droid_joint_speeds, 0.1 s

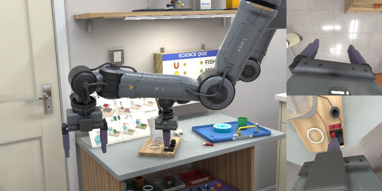R joints 15 5 -15 60 -13 -74 106, 493 -206 50, 2 -8 -100, -99 -17 -1, 0. L joints 20 2 20 83 23 -99 86, 526 394 229, 11 -12 -99, -78 -63 -1, 94. Torso joints 642. Base. Camera -10 1195 570, 39 -90 -20, -92 -39 -4

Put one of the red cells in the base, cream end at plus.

[-0.01, 0.02, 0.01, -0.02, 0.00, 0.03, -0.01, 0.95, 0.00, 0.00, 0.00, 0.00, 0.00, 0.00, 0.00, 0.00, 0.000, 0.000, 0.000, 0.00]
